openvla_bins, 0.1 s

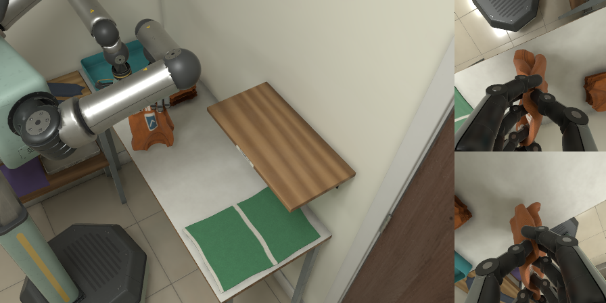R -229 -163 1541, -5 62 78, 7 78 -62, 1, tips 0 -5 144, 23 -3 144, 0 14 148, -23 2 145. L -326 -154 1539, 5 62 78, -8 -78 63, 4, tips 0 8 144, 23 6 143, 0 -13 147, -23 -1 146. Base. Camera 2130, 1 -62 -78

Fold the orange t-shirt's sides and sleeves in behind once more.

128 128 128 128 128 128 0 128 128 128 128 128 128 128 128 128 128 128 128 128 128 128 128 128 128 0 128 128 128 128 128 128 128 128 128 128 128 128 121 131 118
